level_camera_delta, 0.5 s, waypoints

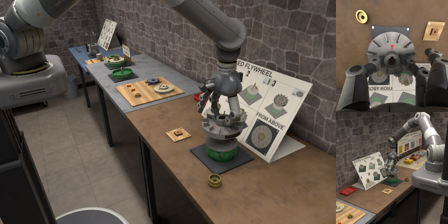R 163 446 781, -2 100 4, -45 -4 89, 34, tips 0 -30 175, 30 94 176, 0 27 177, -30 94 176. Base. Camera 606, -3 47 88, 100 6 0

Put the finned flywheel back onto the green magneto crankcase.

R500506498500500500485t500527489i500501500m500462483r500500500 B500500500
